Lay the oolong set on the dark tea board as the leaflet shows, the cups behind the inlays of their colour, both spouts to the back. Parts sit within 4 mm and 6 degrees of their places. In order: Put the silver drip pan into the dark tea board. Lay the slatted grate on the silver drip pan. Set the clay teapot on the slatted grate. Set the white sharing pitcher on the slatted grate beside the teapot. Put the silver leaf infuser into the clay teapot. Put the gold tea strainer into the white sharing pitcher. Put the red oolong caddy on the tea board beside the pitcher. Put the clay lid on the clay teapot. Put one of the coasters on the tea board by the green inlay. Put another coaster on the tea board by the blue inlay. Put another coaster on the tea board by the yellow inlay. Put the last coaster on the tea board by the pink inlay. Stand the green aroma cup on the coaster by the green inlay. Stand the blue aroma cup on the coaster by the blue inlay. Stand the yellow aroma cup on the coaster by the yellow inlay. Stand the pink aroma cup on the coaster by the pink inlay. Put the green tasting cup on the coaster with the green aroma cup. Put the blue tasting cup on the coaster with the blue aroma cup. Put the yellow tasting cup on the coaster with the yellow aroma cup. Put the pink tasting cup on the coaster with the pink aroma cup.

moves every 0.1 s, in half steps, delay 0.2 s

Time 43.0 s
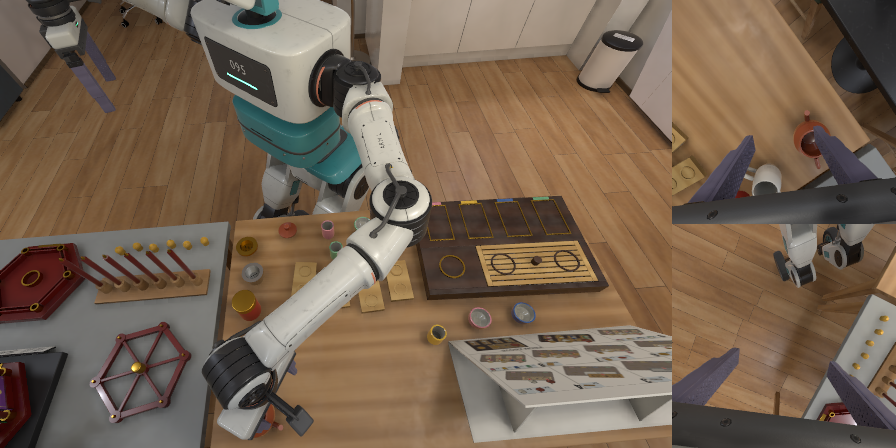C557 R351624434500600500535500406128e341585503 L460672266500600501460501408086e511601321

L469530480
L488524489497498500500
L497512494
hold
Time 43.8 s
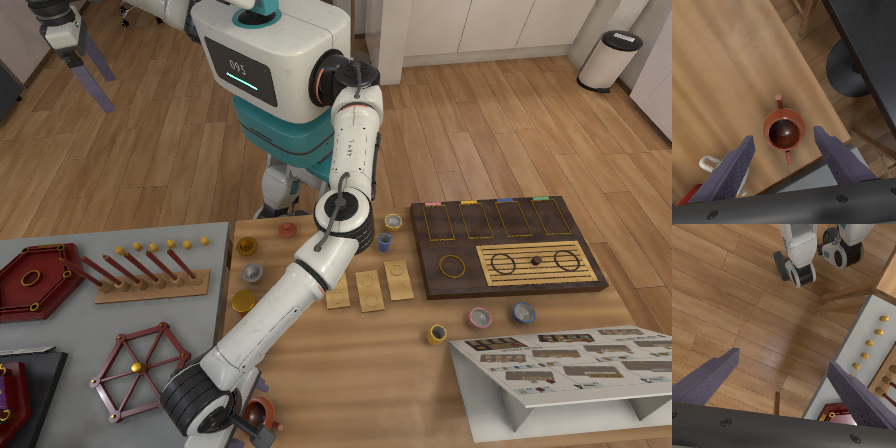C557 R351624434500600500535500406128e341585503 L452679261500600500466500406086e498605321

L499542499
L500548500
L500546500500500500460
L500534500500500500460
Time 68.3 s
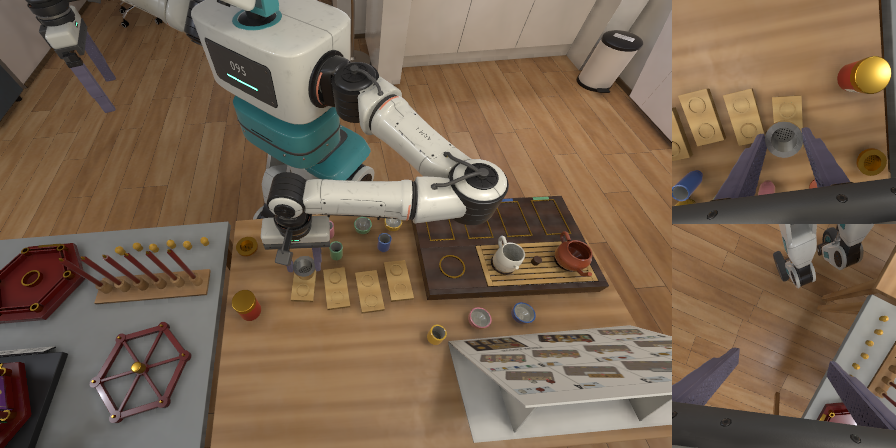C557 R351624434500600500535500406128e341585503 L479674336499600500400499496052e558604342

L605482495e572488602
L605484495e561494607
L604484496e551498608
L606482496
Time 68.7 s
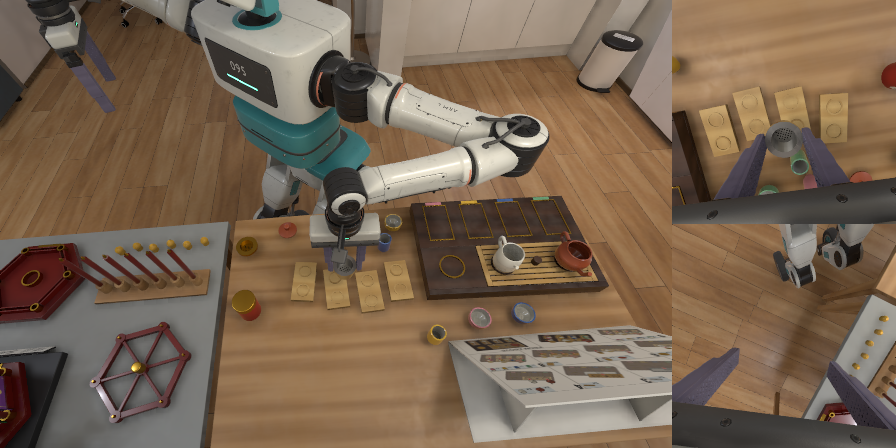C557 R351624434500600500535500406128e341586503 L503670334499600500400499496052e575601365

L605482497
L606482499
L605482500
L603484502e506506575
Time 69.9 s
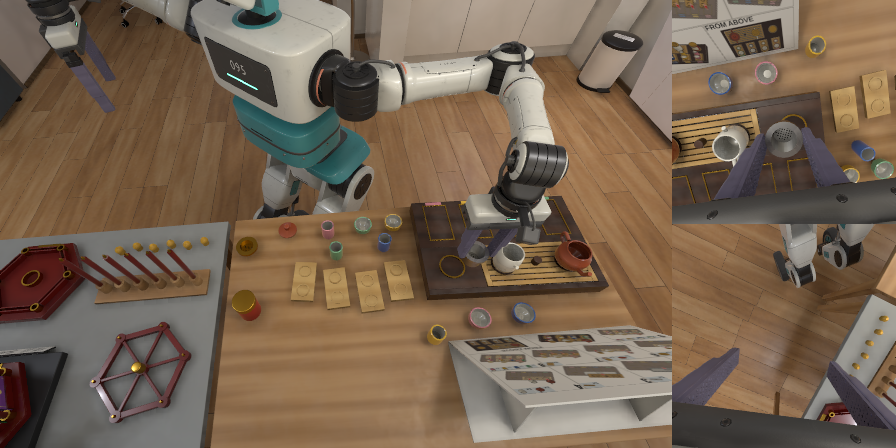C557 R351624434500600500535500406128e341586502 L574659336499600500400499496052e581600411

L606490513
L604490512
L606488510
L606490510
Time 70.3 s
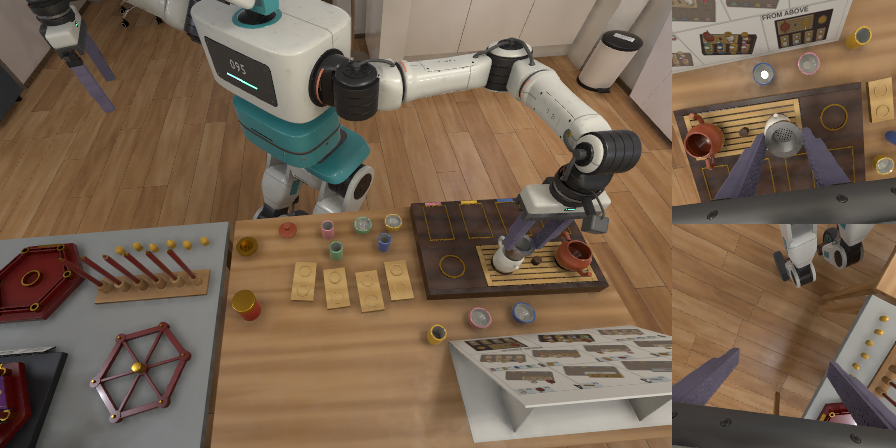C557 R351624434500600500535500406128e341585503 L597656339499600500400499496052e581599411

L606500510
L602510509e505504455
L586522509
L563532505
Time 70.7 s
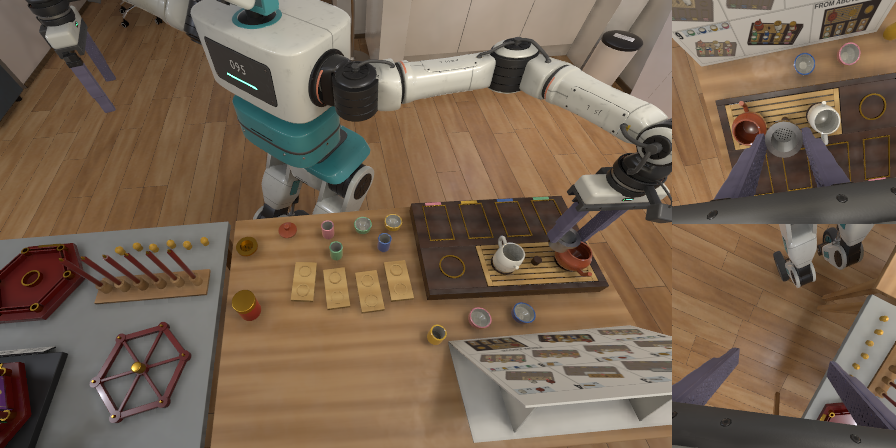C557 R351624434500600500535499406128e341585503 L621655342498600500400498496052e582597403

L540530502
L517524498
L506514497
hold
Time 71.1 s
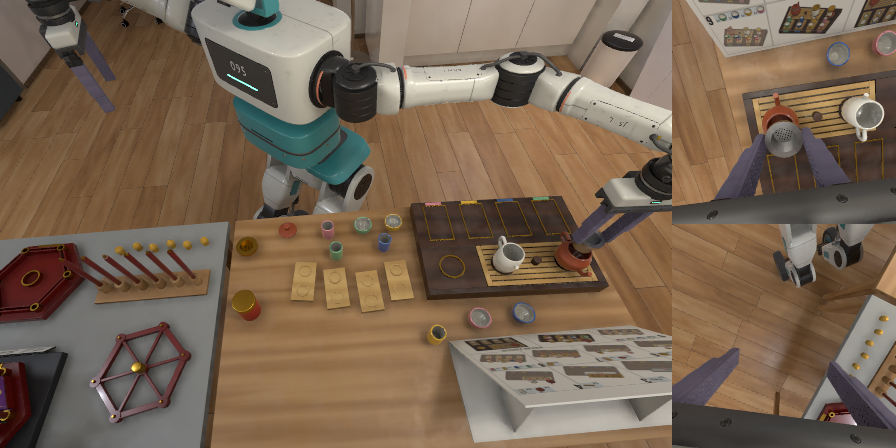C557 R351624434500600500535500406128e341585503 L633661344499600500400499496052e582600398

hold
hold
L499514499
L499532499
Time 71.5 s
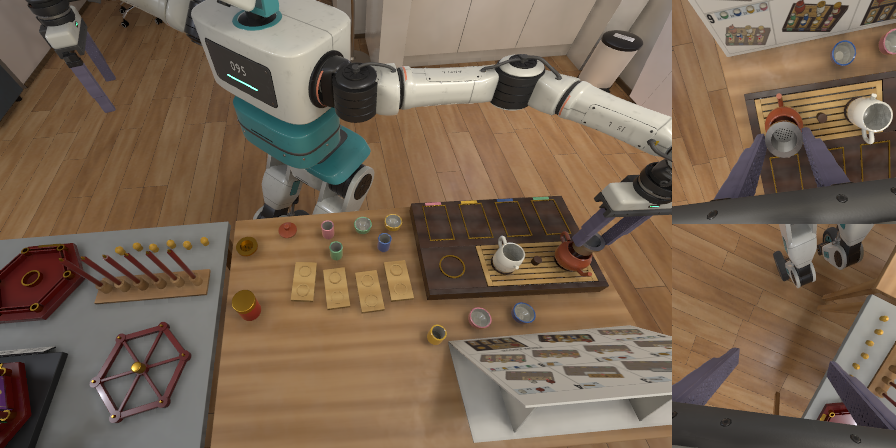C557 R351624434500600500535500406128e341585503 L633662343500600500400500496052e582600398

L500542500
L500544500500498500513
L500528500
L500510500
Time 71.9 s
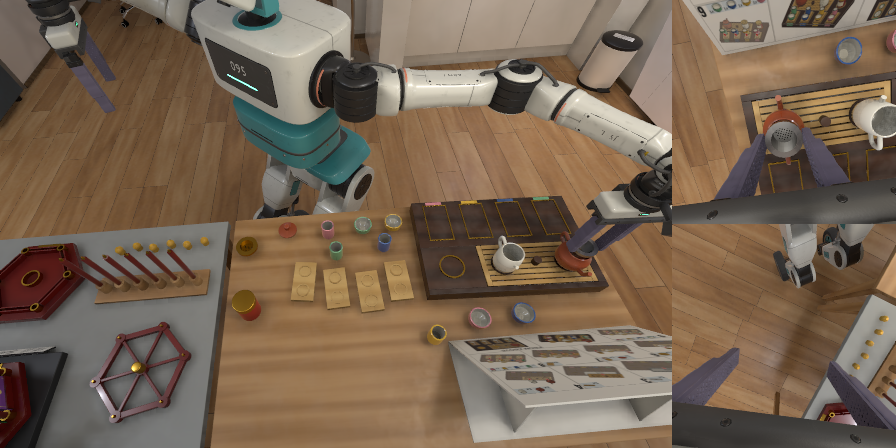C557 R351624434500600500535500406128e341585503 L633670343500600500400500496052e582603398

hold
hold
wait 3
L497484500
L489466499500500500507
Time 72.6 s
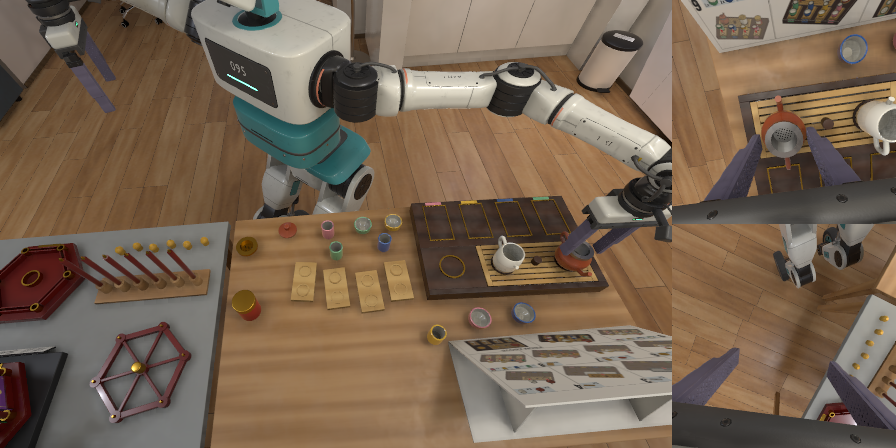C557 R351624434500600500535500406128e341585503 L633672343500600500400500495065e582604398

L461458495e500486524
L430460490e498490540
L408474491e496494547
L397490490e495502545
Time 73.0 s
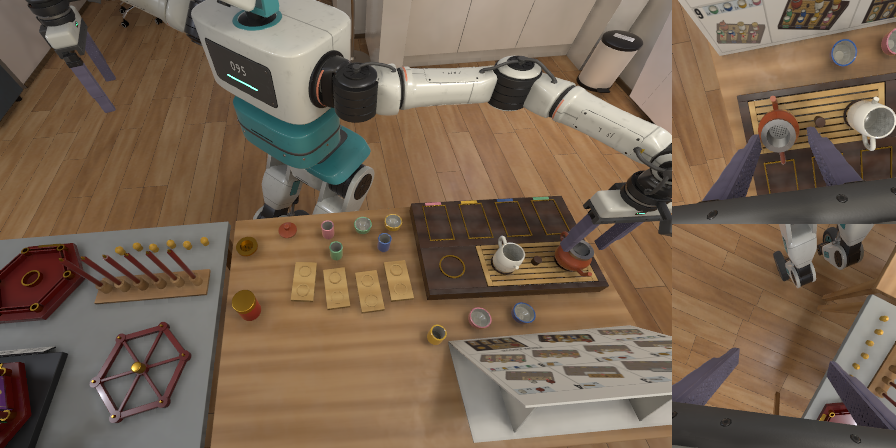C557 R351624434500600500535500406128e341585503 L627664342500600500400500495072e582601404

L393502488e495508534
L392510490e496506525
L392512490e498510515
L390510488e500510506
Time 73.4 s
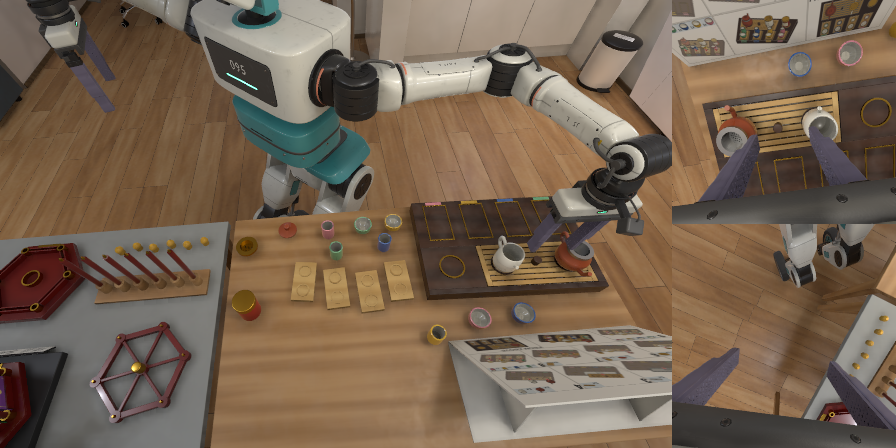C557 R351624434500600500535500406128e341586503 L604663340501600500400501495072e581602412

L390512488e501508499
L390512488e503504492
L390510488e502504482
L393512488e504506475
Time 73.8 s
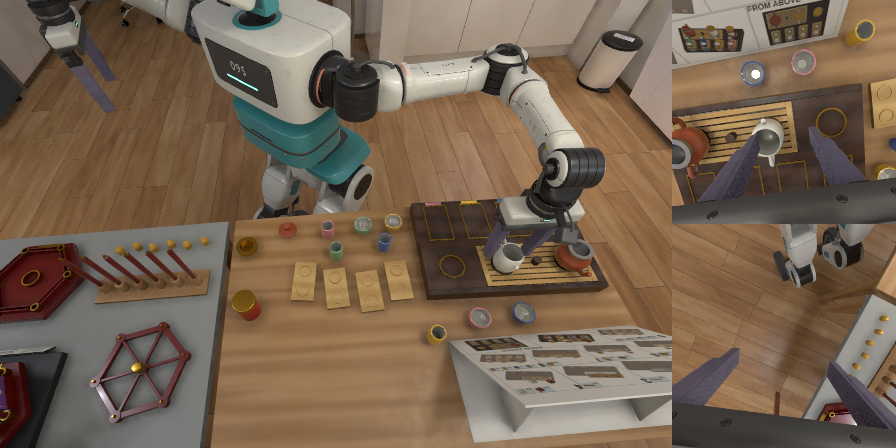C557 R351624434500600500535500406128e341585503 L580665338501600500400501495072e581603412

L393512488e505504463
L392512490e505502455
L392512490e505500445
L393512491e501502435
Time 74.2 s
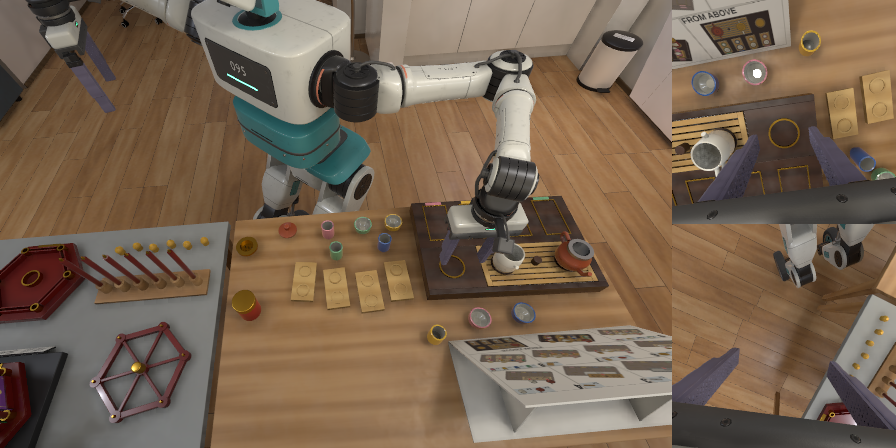C557 R351624434500600500535500406128e341585503 L556667335501600500400501495072e582603404

L394512493e498502426
L394512493e492502416
L393510494e485500406
L393510494e476500401
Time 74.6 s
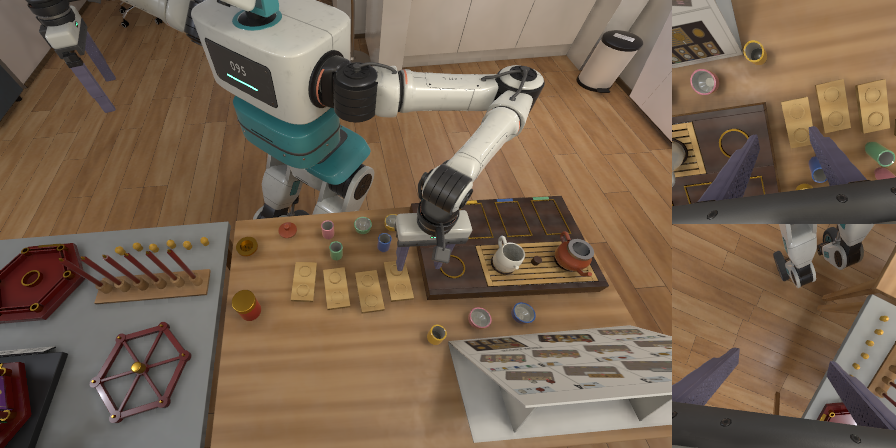C557 R351624434500600500535500406128e341585503 L532670333501600500400501495072e581603387

L393512497
L394512498
L394512501
L392510505
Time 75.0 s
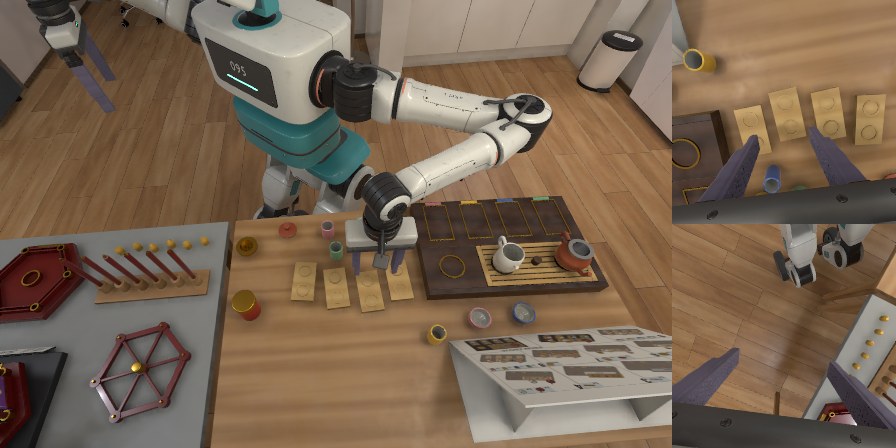C557 R351624434500600500535500406128e341585503 L508673332500600500400500495072e574603363

L393510510
L394512514
L395512521499502501500
L398510530e399502426
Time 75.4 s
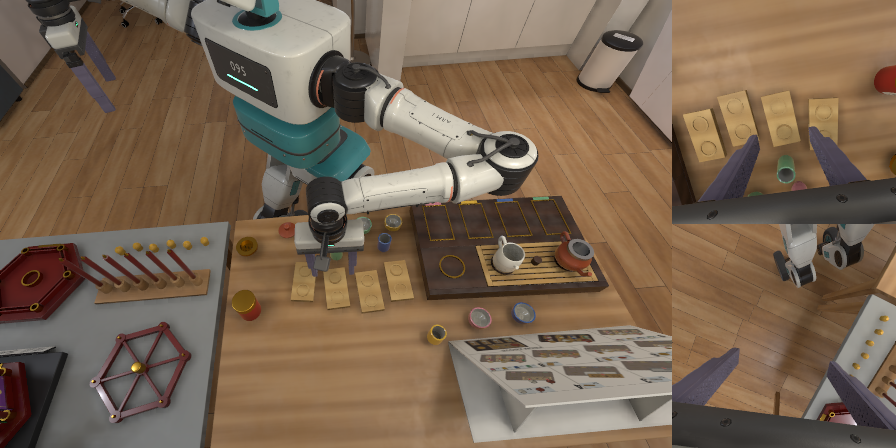C557 R351624434500600500535500406128e341585503 L484675334500600500400500495072e556604340

L400510535e396498437
L403510541
L405512550
L408512556
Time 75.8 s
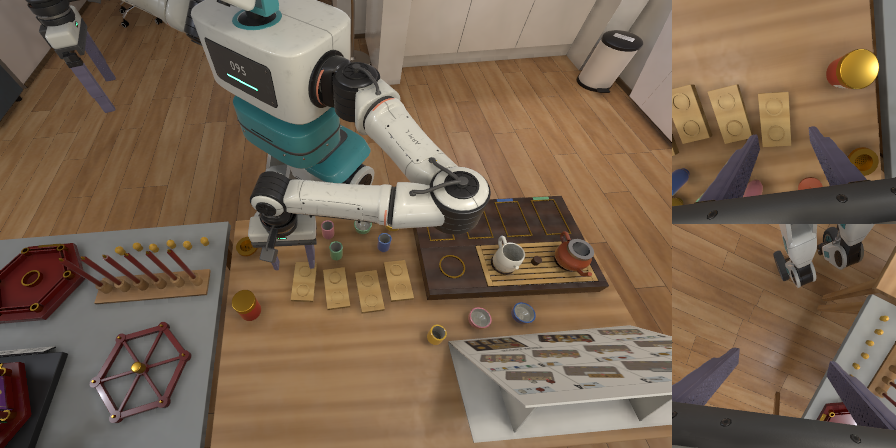C557 R351624434500600500535500406128e341586503 L462678341501600500400501496072e531605325

L412512557
L417516558
L429526550
L445532538e429512504
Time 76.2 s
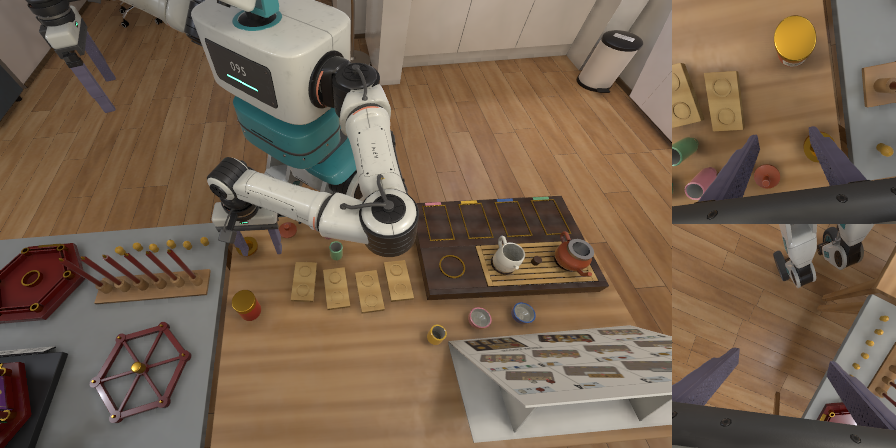C557 R351624434500600500535500406128e341585503 L441681353501600500400501496072e505608320

L469530522e463510504
L487522509
L497512503
hold
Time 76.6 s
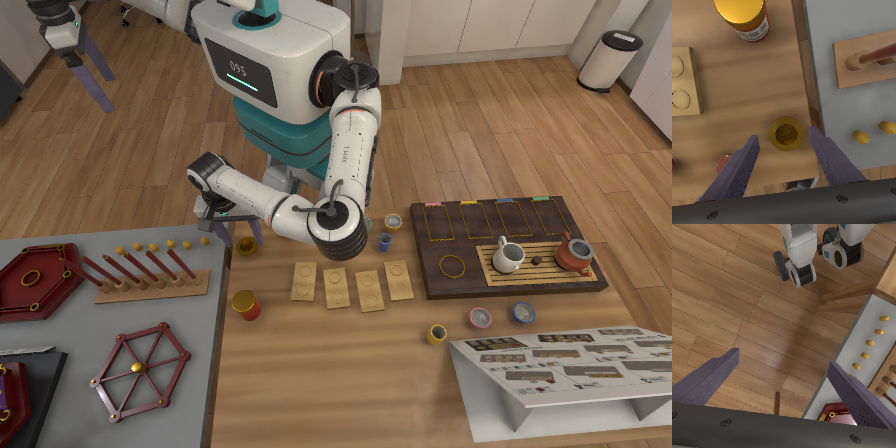C557 R351624434500600500535500406128e341585503 L431687361501600500400501496072e494611321

hold
hold
L500514500
L500526500
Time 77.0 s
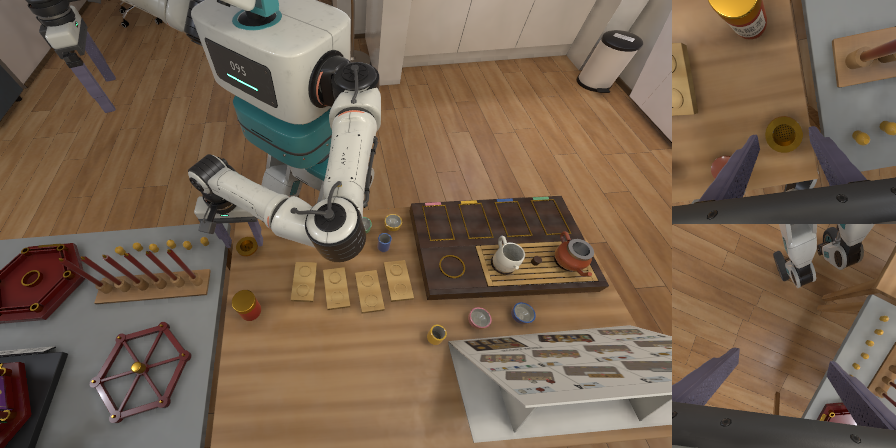C557 R351624434500600500535500406128e341585503 L431688361500600500400500496072e494611321

L500524500
L499514499500498500460
L500510500500498500460
L500510500500500500460
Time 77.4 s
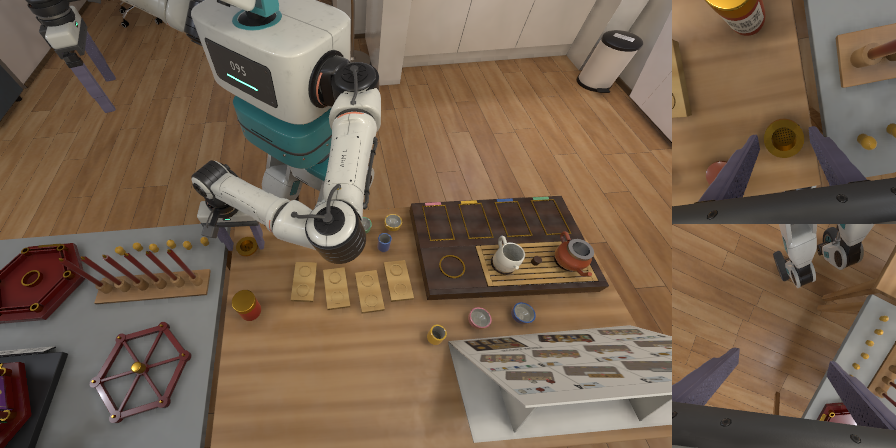C557 R351624434500600500535500406128e341585503 L431693361500600500400500496072e494614322

hold
L500502500500500500460
L500502500500500500490
L500502500500500500490
L500502500500500500490
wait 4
L503486497
L510470493
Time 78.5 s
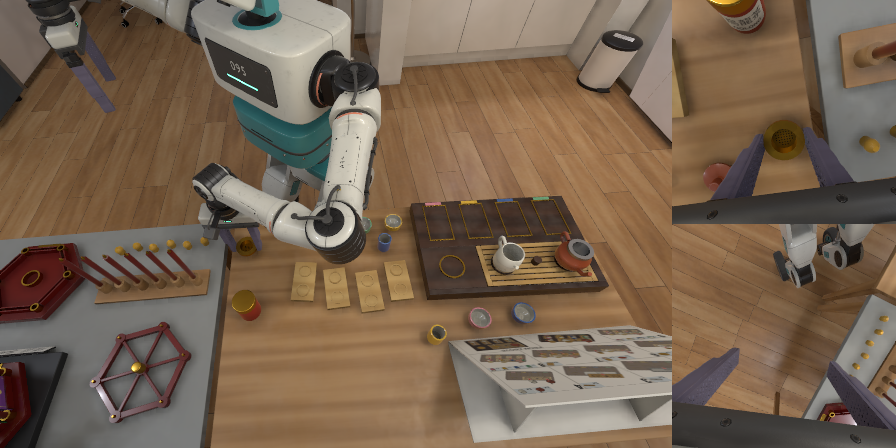C557 R351624434500600500535500406128e341585503 L431694361500600500400500495056e494614322

L535458482
L564458470
L582466459
L590476454
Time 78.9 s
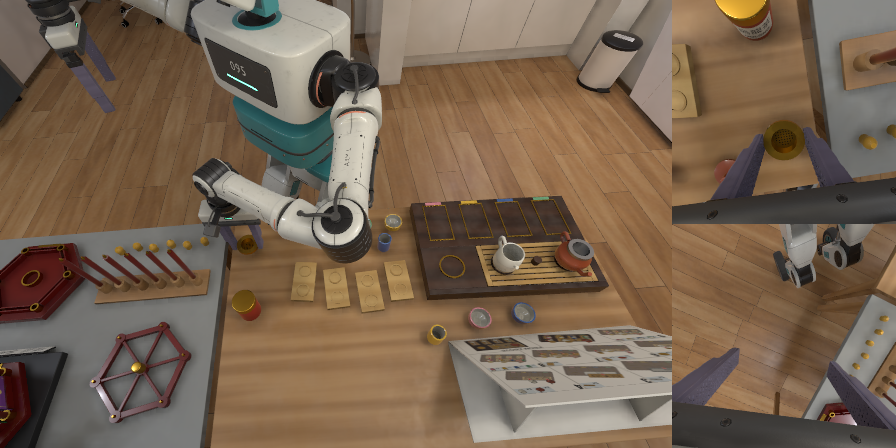C557 R351624434500600500535500406128e341585503 L435688359500600500400500495056e499611321

L595480453
L596480454
L595480456
L595480456
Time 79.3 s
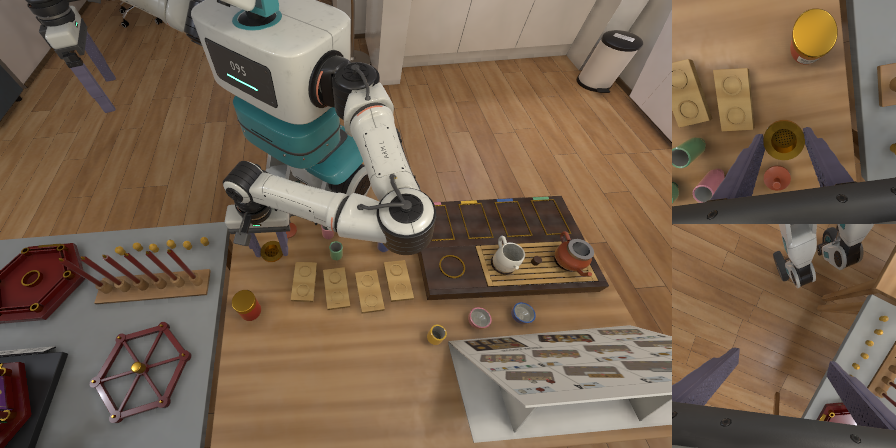C557 R351624434500600500535499406128e341585503 L457681348499600500400499495057e532606325

L596480457
L597480459
L597480462
L600480465
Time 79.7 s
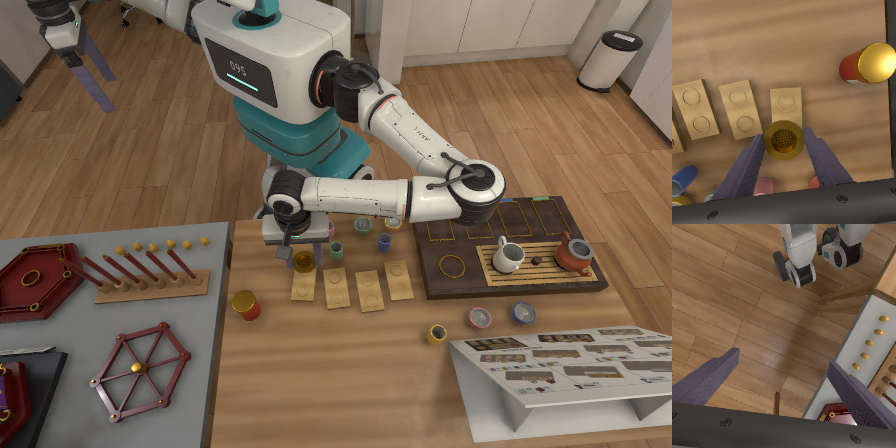C557 R351624434500600500535499406128e341585503 L478677338499600500400499496057e556604340

L601480469e571498589
Re499502499 L601480475e560506591
L602480482e552506591
L604482487e542504592
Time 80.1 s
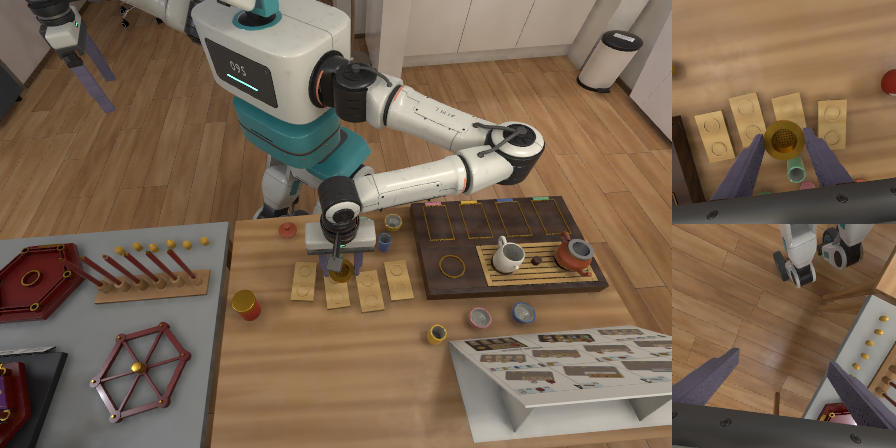C557 R351624434500600500535500406128e341586502 L501672331500600500400500495057e573604361

L606482496e532506590
L603478502e525506588
L604478506e518506586
L604480512e512506583
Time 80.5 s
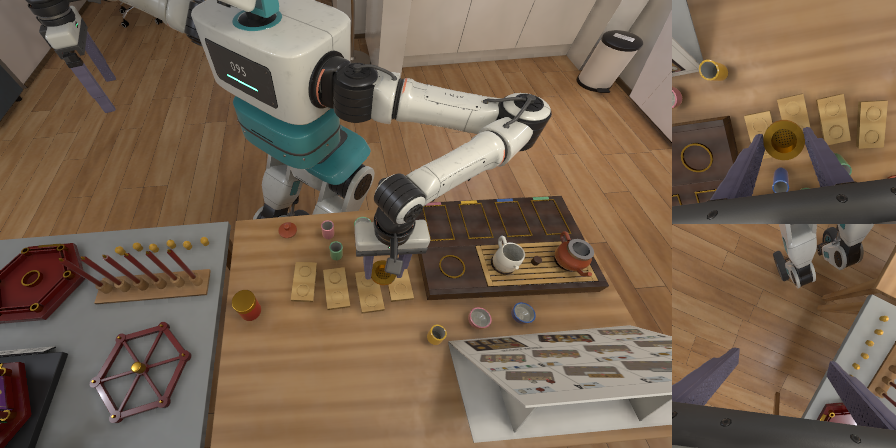C557 R351624434500600500535500406128e341586502 L524668329500600500400500495057e580605382

L603482516e507504577
Re501496501 L604480517e505502568
L604480520e498500561
L602482521e497498556
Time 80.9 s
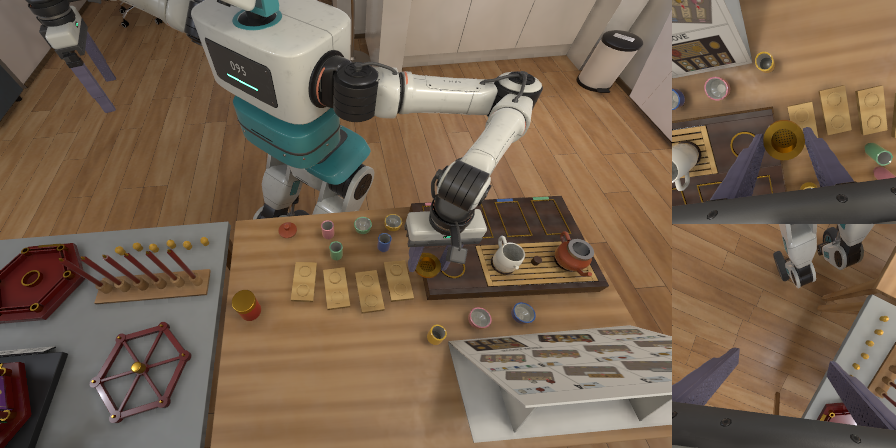C557 R351624434500600500535500406128e341586503 L548663331500600500400499495057e582606399

L602482521e496498547
L602482521e495496537
L604494523e495498531
L599510524
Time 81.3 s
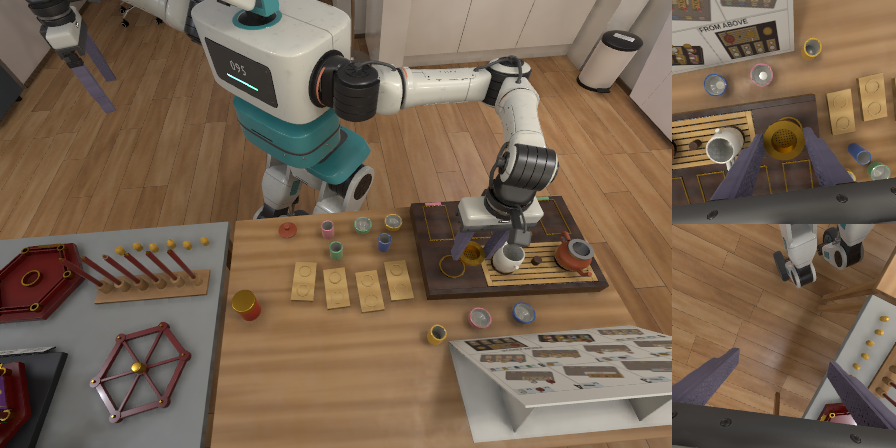C557 R351624434500600500535500406128e341585503 L571659336499600500400499495057e581606410

L582524520
L563532513
L538530506
L517522504
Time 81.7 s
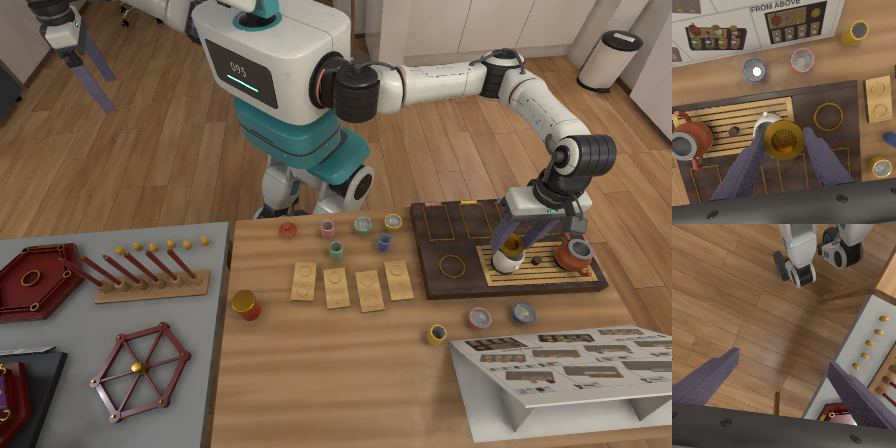C557 R351624434500600500535500406128e341586503 L591662341500600500400500495056e580606415

L504512502
hold
hold
hold
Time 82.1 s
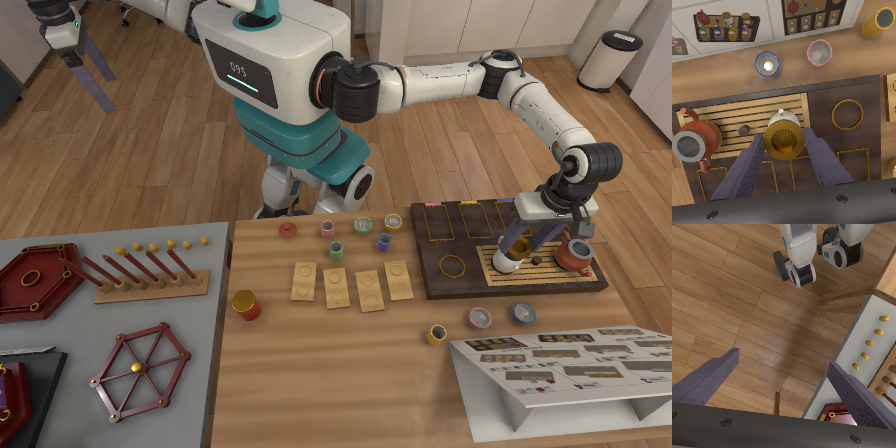C557 R351624434500600500535500406128e341586503 L594666342500600500400500495056e580607415

L499512499
L499524499e499516501
L501524499
L500518500500500500512
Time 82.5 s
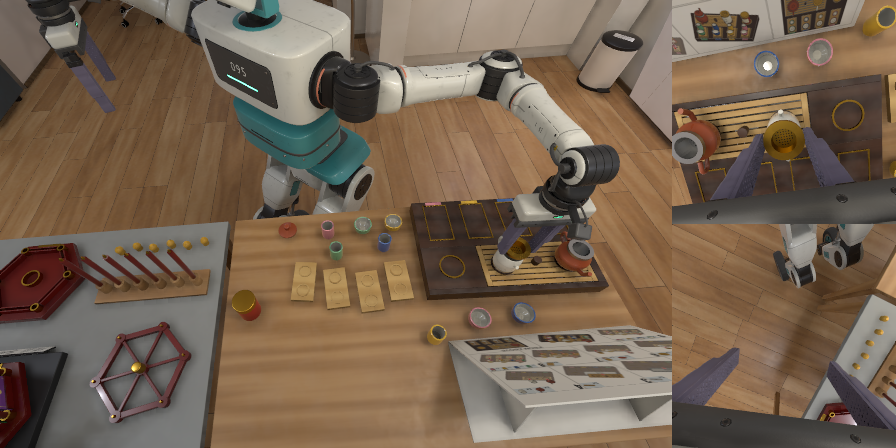C557 R351624434500600500535500406128e341585503 L594668342500600500400500495056e580609415

L500510500
L500504500
hold
hold
